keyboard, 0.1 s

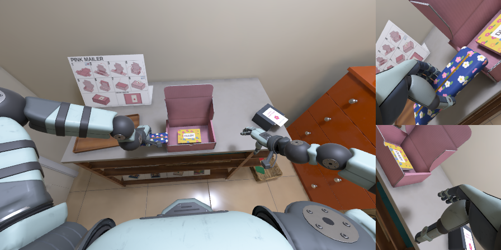R 267 547 276, -8 98 16, -39 -17 90, 81, tips 13 -11 103, 18 87 105, 3 89 106, -11 90 102. L -183 577 309, 1 100 1, 10 0 -100, 49, tips 13 -8 104, 18 -70 105, 3 -70 105, -10 -70 102. Base. Head -4 56. Camera 1496, 0 83 56, 100 0 0

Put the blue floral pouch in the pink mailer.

L> d22 w1 e1 x15
